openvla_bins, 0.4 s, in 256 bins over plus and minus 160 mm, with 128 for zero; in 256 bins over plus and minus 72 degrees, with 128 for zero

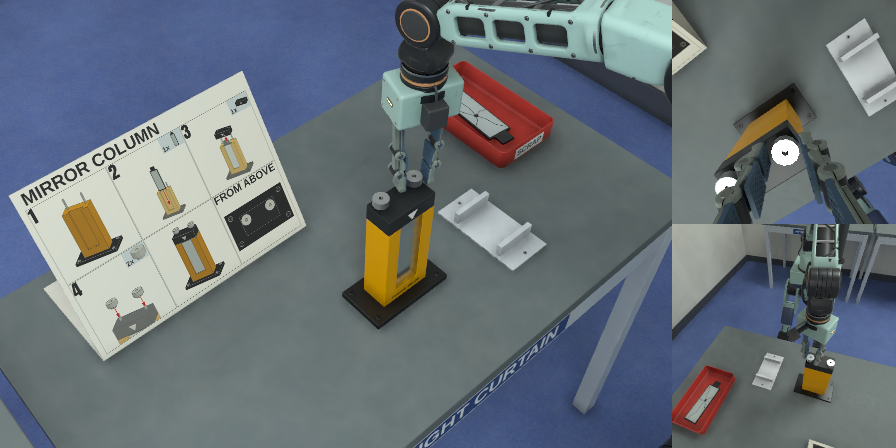R 116 -76 1239, 0 66 75, 93 -28 25, 33. Base. Camera 1128, 0 -66 -75

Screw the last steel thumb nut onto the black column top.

128 128 128 128 72 64 60 128 128 128
